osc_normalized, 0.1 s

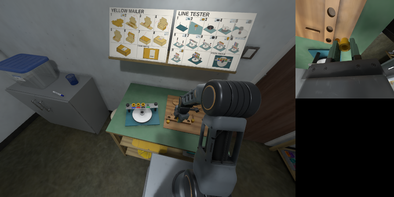R 449 51 118, -1 -1 -100, -88 -47 1, 29. Base. Camera 17 184 774, 65 15 -74, 22 -98 0

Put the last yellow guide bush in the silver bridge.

[0.034, 0.139, 0.026, -0.004, -0.002, 0.012, 0.63, 0.000, 0.000, 0.000]
